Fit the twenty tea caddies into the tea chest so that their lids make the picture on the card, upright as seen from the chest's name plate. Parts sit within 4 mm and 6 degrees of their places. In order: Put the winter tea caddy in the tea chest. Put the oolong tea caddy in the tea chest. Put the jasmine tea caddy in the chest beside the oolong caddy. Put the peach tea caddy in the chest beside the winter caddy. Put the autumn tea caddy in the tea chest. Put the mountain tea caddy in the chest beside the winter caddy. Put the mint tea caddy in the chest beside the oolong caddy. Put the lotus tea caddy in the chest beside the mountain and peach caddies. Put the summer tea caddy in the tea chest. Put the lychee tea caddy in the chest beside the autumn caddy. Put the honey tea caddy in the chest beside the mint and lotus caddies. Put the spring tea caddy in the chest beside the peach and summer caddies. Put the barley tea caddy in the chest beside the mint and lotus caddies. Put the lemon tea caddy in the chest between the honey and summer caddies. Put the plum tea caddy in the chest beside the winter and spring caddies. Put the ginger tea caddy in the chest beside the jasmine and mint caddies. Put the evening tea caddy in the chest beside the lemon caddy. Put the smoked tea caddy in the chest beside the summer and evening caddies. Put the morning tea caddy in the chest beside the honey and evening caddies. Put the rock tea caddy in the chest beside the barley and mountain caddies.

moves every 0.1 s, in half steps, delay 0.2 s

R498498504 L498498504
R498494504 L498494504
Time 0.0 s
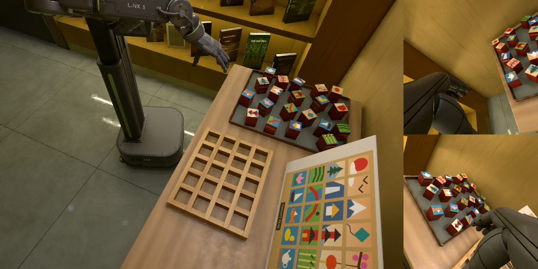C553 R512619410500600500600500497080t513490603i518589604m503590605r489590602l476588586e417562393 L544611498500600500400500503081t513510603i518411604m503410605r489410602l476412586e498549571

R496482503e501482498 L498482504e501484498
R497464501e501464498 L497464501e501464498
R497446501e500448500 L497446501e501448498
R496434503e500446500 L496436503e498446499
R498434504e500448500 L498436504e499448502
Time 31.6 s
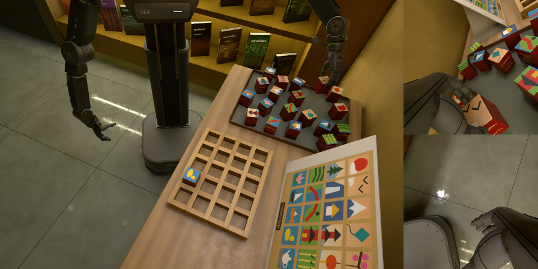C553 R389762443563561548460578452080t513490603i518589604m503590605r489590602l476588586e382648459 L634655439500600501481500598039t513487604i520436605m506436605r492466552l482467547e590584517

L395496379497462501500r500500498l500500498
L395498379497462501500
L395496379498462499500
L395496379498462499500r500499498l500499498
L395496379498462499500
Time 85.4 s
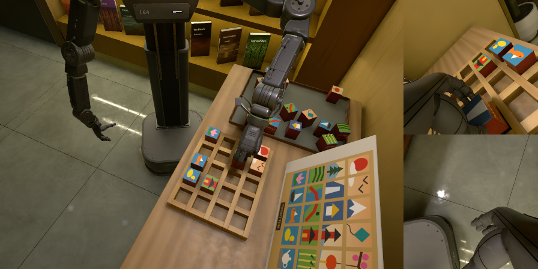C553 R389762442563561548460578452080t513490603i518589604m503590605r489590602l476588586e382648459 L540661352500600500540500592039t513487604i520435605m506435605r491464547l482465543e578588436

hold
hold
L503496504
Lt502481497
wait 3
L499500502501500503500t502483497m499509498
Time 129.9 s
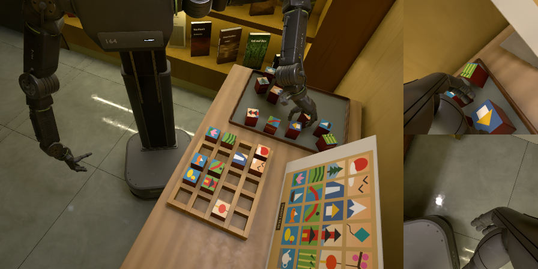C553 R370762395562561549461578452080t513490603i518589604m503590605r489590602l476588586e362648412 L598664391500600500406500533051t513493605i520429606m506429606r492466556l482467550e575575460

hold
L496506500
L492514498500498500500
L492528498
L496534500
L497526501
L499512502
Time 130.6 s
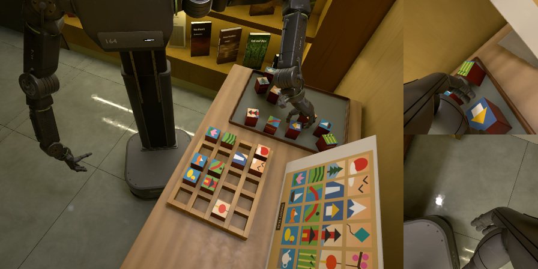C553 R370762395562561549461578452080t513490603i518589604m503590605r489590602l476588586e362648412 L597667390500600500405500533051t513493605i520429606m506429606r492466556l482467550e575577458

hold
hold
hold
Lt500495500i500504500m500505500
hold
Li500504500m500506500
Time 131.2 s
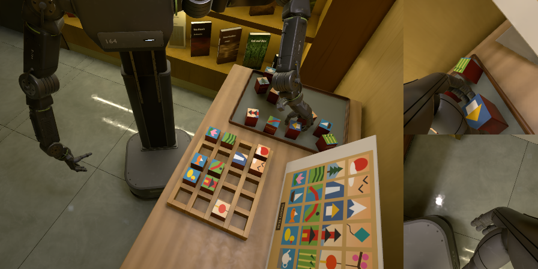C553 R370762395562561549461578452080t513490603i518589604m503590605r489590602l476588586e362648412 L597670390500600500405500532051t513493605i520429606m506429606r492466556l482467550e576578456

Lt500496500i500505500m500504500
Lt500496500m500501500
L499494502t500494500m499503499r500500499
L497476501t500487498i499505499m499507498r500500498l500500498
L496450500500504500500t501481496i499508498m499510497r500500497
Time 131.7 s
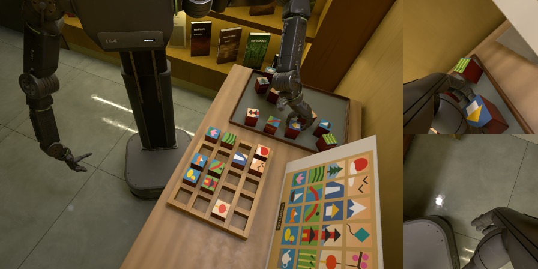C553 R370762395562561549461578452080t513490603i518589604m503590605r489590602l476588586e362648412 L597670390500600500405500532042t513489605i520435606m506434606r492466556l482467550e576578456

L488420493500516500500l501500498
L476402485500532500500t501481496i499510498m500511497r500500498l501499498
L462410473500554500500r500500498e482472550
L448434461500572500500r500500498l500500498
L440464452500586500500
